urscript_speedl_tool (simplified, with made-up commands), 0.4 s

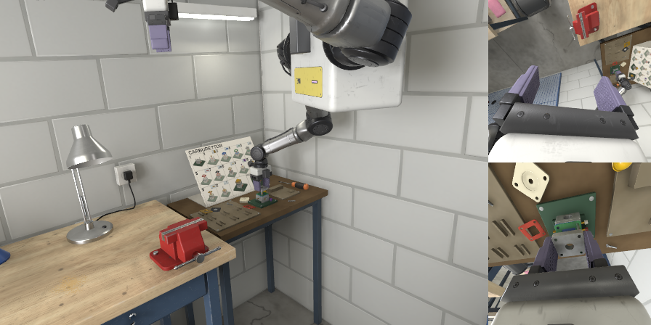R 50 546 1496, 0 100 0, 78 0 63, 46. L -198 -73 851, 0 100 0, -16 0 99, 94. Base. Camera 618, -2 27 96, 100 6 0

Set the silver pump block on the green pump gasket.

right: speedl(in_tool([0.001, 0.000, 0.024, 0.00, 0.00, 0.00]), a=5)
right: rq_move(152)
left: speedl(in_tool([0.000, 0.000, 0.000, 0.00, 0.00, 0.00]), a=5)
left: rq_move(0)
set_base([0.000, 0.000, 0.000])
